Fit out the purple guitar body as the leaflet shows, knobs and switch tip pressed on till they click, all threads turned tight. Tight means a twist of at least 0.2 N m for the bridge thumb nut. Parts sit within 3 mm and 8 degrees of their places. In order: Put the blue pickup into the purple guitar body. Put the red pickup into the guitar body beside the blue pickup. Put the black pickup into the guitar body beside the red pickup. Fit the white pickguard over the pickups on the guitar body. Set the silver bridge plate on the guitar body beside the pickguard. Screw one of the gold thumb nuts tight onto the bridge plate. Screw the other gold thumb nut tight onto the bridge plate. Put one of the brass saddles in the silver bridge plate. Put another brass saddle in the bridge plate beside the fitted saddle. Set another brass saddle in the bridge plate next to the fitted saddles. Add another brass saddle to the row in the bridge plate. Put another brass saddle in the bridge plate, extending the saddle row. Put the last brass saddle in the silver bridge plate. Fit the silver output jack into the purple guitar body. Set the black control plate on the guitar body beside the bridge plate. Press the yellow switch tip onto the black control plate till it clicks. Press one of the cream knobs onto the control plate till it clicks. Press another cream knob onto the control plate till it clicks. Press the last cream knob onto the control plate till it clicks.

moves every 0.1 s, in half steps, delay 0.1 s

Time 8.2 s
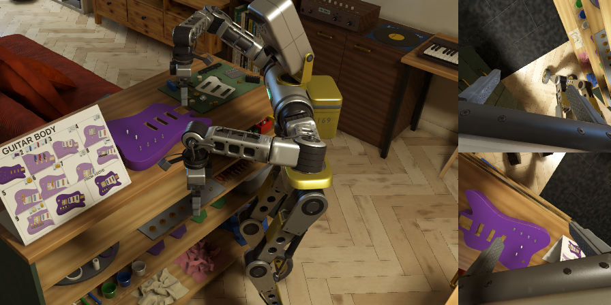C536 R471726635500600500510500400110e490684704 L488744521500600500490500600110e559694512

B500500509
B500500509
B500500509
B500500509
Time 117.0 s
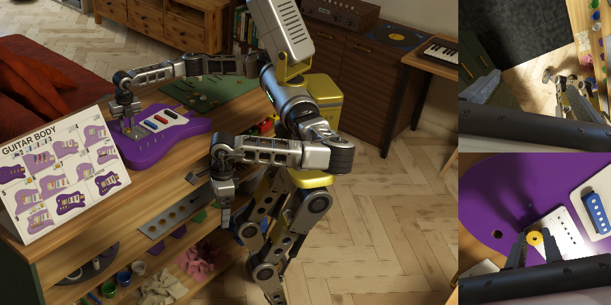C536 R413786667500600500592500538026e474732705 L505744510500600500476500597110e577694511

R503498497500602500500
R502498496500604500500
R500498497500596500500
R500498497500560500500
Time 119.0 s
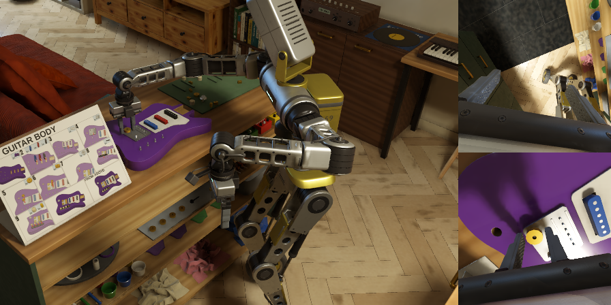C536 R413786667500600500580500560035e474732704 L505744510500600500476500597110e577694511

R500500500500396500500
R500500500500398500500
R500500500500398500500
R500500500499396501500
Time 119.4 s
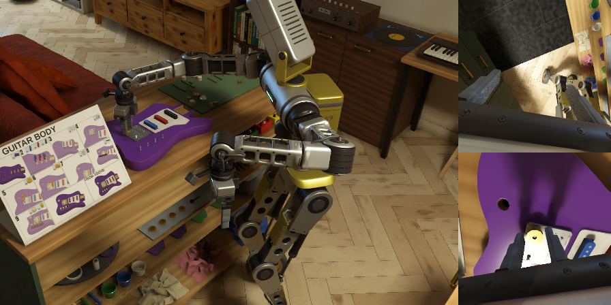C536 R413786667501600500515500599035e474731704 L505744510500600500476500597110e577694511

R500500500499396501500
R500500500500398500500
R500500500500398500500
R500500500500396500500
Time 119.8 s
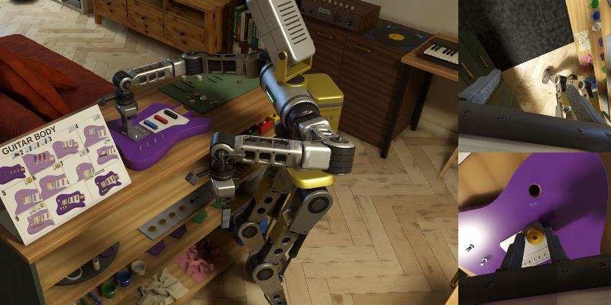C536 R413786667500600500441500580035e474730705 L505744510500600500476500597110e577694511

R500500500500396500500
R500500500500396500500
R500500500500398500500
R500500500500398500500
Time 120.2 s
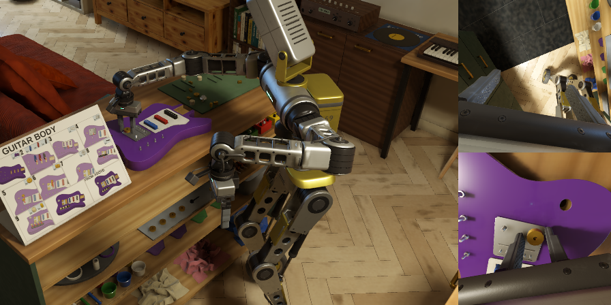C536 R413786667500600500401500515035e474730705 L505744510500600500476500597110e577694511

R500500500500396500500
R500500500500396500500
R500498500500398500500
R500498500500420500500
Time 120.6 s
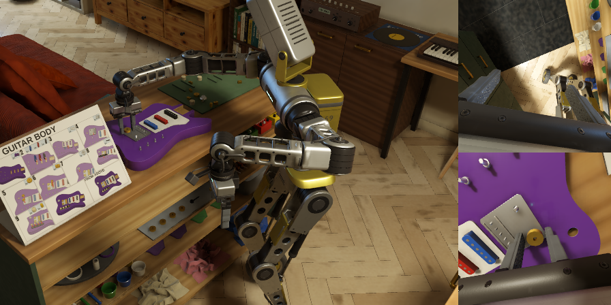C536 R413786667500600500420500441035e474729705 L505744510500600500476500597110e577694511

R500500500500462500500
hold
hold
R500500500500500500465
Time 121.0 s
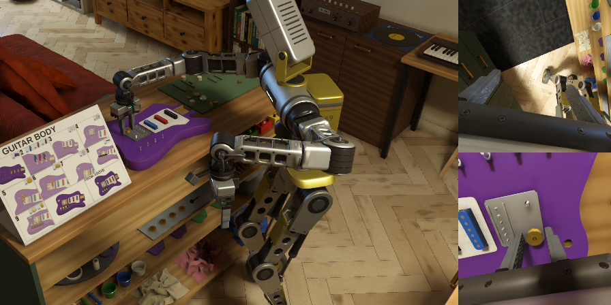C536 R413786667500600500438500422035e474729705 L505744510500600500476500597110e577694511

hold
hold
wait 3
R500500500500544500500
R500500500500588500500
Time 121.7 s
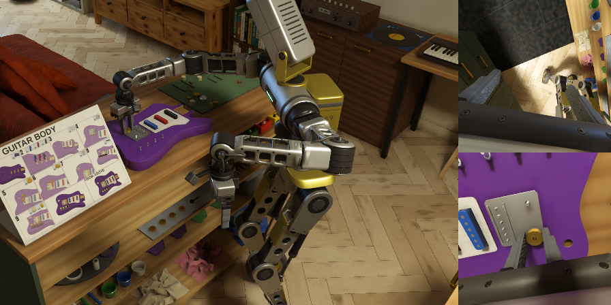C536 R413786667500600500438500421026e474729705 L505744510500600500476500597110e577694511

R500500500500602500500
R500500500500602500500
R500500500500602500500
R501500501500604500500
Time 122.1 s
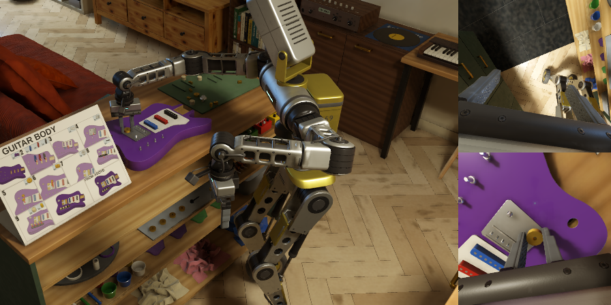C536 R413786667500600500402500481026e474729705 L505744510500600500476500597110e577694511

R501500501500604500500
R501500501500602500500
R503500500500602500500
R503500500500604500500
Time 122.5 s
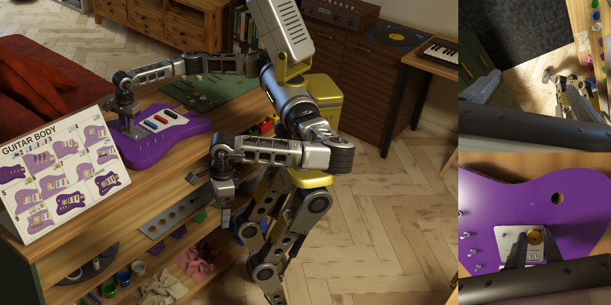C536 R413786667500600500417500556026e474730705 L505744510500600500476500597110e577694511

R503500500500604500500
R503500500500604500500
R503500500500602500500
R504500499500602500500
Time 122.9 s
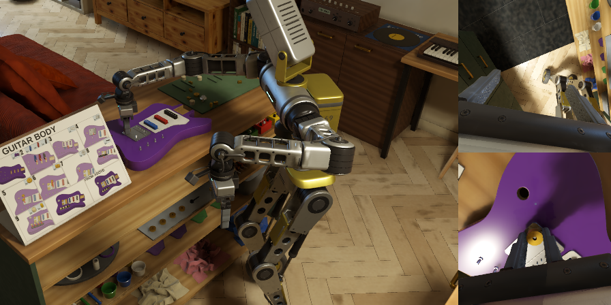C536 R412786667500600500481500598026e474730705 L505744510500600500476500597110e577694511

R504500499500604500500
R504500499499604499500
R503500497499602499500
R503500497499602499500
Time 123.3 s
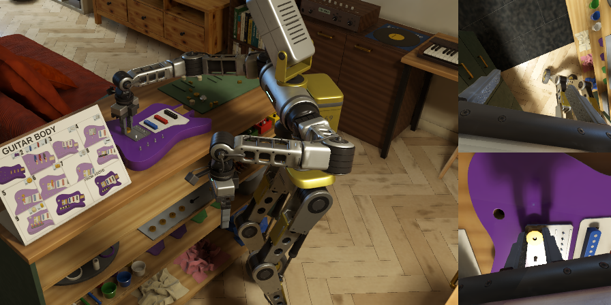C536 R413786667499600500556500583026e474731705 L505744510500600500476500597110e577694511

R503500497499602499500
R503500497499602499500
R503500497500604500500
R502500496500604500500
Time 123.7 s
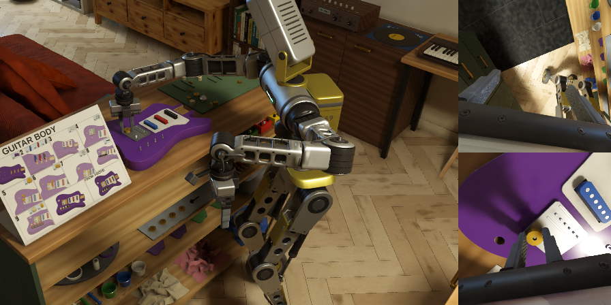C536 R413786667500600500598500520026e474732705 L505744510500600500476500597110e577694511

R502500496500602500500
R502500496500596500500
R500500497500560500500
hold
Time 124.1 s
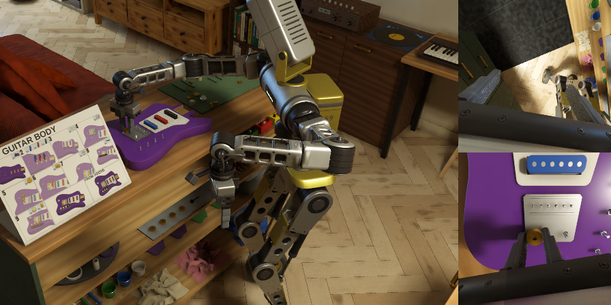C536 R413786667500600500584500446026e474733704 L505744510500600500476500597110e577694511

hold
hold
R500500497500500500510
R500500497500500500509
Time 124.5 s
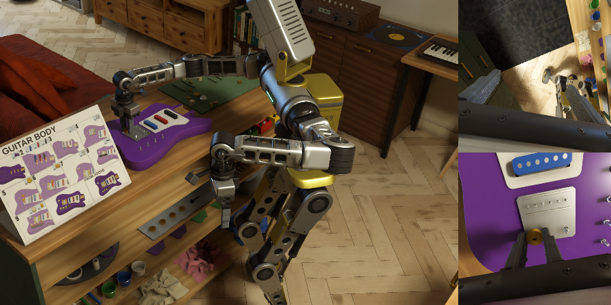C536 R413786667500600500579500439026e474733704 L505744510500600500476500597110e577694511

hold
hold
R500500500499476501500
R500500500499436501500
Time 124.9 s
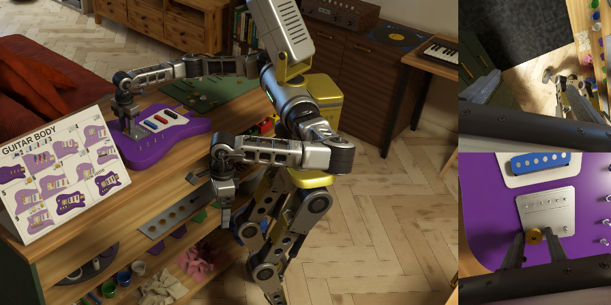C536 R413786667500600500580500441035e474733704 L505744510500600500476500597110e577694511

R500500500500410500500
R499500501500402500500
R500500500500400500500
R501500501500400500500
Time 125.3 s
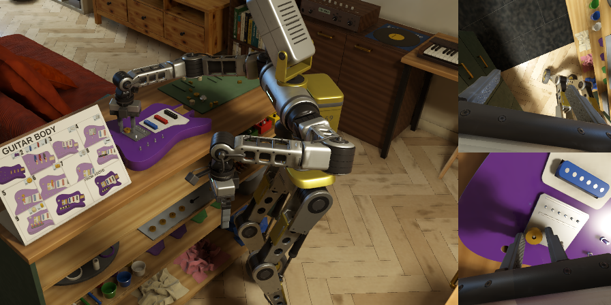C536 R413786667500600500600500503035e474732704 L505744510500600500476500597110e577694511

R500500500500400500500
R500500500500400500500
R500500500500400500500
R500500500500400500500
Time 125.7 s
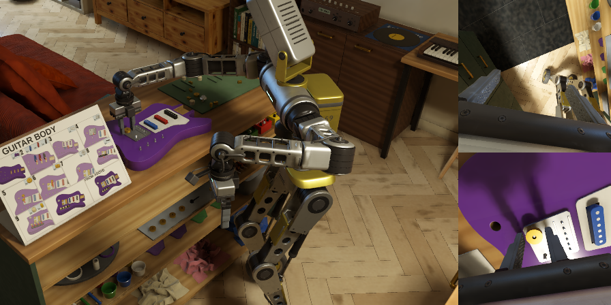C536 R413786667500600500570500571035e474731705 L505744510500600500476500597110e577694511

R500500500500400500500
R500500500500400500500
R500500500500400500500
R500500500500400500500
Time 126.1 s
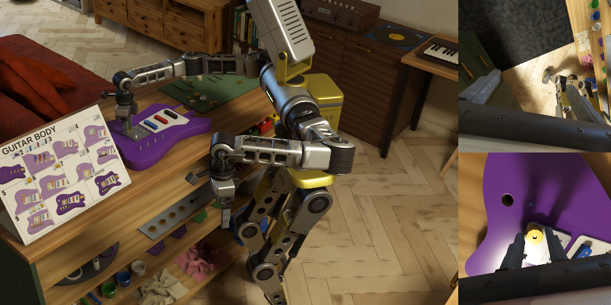C536 R413786667500600500501500600035e474731705 L505744510500600500476500597110e577694511

R500500500500400500500
R499500501500400500500
R500500500500400500500
R500500500499400499500
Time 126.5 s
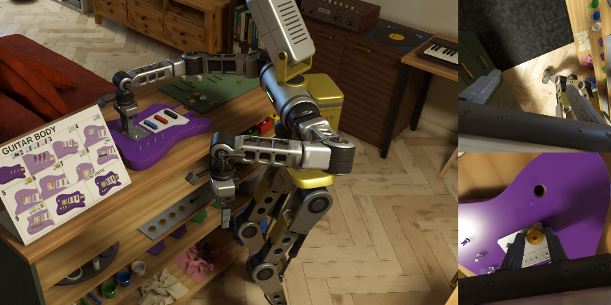C536 R413786667500600500432500573035e474730705 L505744510500600500476500597110e577694511

R500500500499400499500
R500500500500400500500
R500500500500400500500
R500500500500400500500
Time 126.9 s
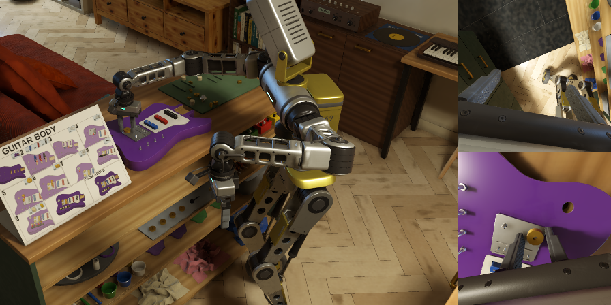C536 R413786667500600500400500506035e474729705 L505744510500600500476500597110e577694511

R500500500499422501500
R500500500499462501500
hold
hold
